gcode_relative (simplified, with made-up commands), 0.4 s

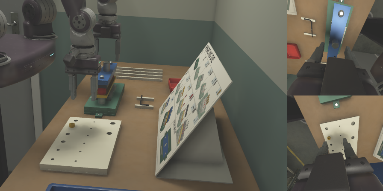R 352 -178 120, 0 0 -100, 100 7 0, 51. L 361 79 177, -1 0 -100, -100 -7 1, 68. Base. Camera 632 -1059 482, -10 93 -36, 99 13 5

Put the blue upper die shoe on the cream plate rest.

T2 G91 G1 X-1.2 Y-0.7 Z-28.2 A-0.5 B0.0 C0.0 S68.0
